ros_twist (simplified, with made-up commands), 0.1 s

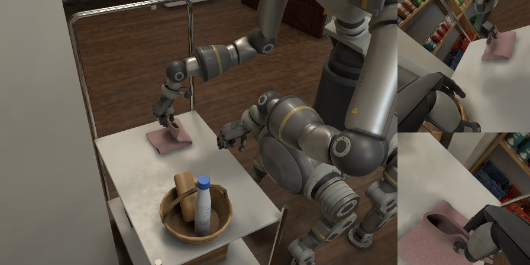R 498 -324 513, -28 1 -96, 96 -1 -28, 0, tips 13 30 103, 14 47 104, 6 37 53, -8 36 47, -18 35 43. L 420 -29 606, 0 0 -100, -82 57 0, 31, tips 13 -9 104, 13 -69 105, 5 -36 62, -9 -34 55, -18 -32 50. Camera 902 669 1366, -36 -68 -64, -89 46 2

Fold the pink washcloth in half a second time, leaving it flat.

right_twist: {linear: {x: 0.063, y: -0.001, z: -0.078}, angular: {x: 0.03, y: 0.07, z: 0.01}}
right_gripper: {position: 0.000}
right_thumb: {thumb_x: 0.000, thumb_y: 0.000, thumb_z: 0.000}
right_index: {index_x: 0.000, index_y: 0.000, index_z: 0.000}
right_middle: {middle_x: 0.000, middle_y: 0.000, middle_z: 0.000}
right_ring: {ring_x: 0.000, ring_y: 0.000, ring_z: 0.000}
right_little: {little_x: 0.000, little_y: 0.000, little_z: 0.000}
left_twist: {linear: {x: 0.000, y: 0.000, z: 0.000}, angular: {x: 0.00, y: 0.00, z: 0.00}}
left_gripper: {position: 0.031}
left_thumb: {thumb_x: 0.000, thumb_y: 0.000, thumb_z: 0.000}
left_index: {index_x: 0.000, index_y: 0.000, index_z: 0.000}
left_middle: {middle_x: 0.000, middle_y: 0.000, middle_z: 0.000}
left_ring: {ring_x: 0.000, ring_y: 0.000, ring_z: 0.000}
left_little: {little_x: 0.000, little_y: 0.000, little_z: 0.000}
